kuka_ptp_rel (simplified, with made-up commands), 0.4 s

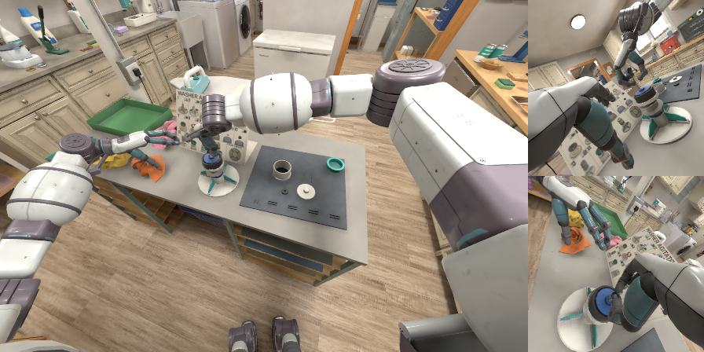R joints 101 20 -101 100 51 -58 63, 689 151 194, 0 0 -100, 86 50 0, 5, tips 24 39 133, 27 73 136, 9 55 85. L joints 40 46 -14 79 117 -69 -75, 717 345 175, 22 -55 -80, -31 74 -60, 119, tips 21 14 152, 30 -130 154, 6 -130 154. Torso joints 532. Base. Head -6 52. Camera 149 -8 701, 61 -7 -79, -11 -99 0

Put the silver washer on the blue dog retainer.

R: PTP_REL {A1 -1.37, A2 0.87, A3 0.26, A4 0.77, A5 -3.85, A6 1.65, A7 1.94}
R: GRIP(0.9)
L: PTP_REL {A1 0.03, A2 -0.01, A3 -0.04, A4 0.05, A5 -0.06, A6 0.05, A7 0.06}
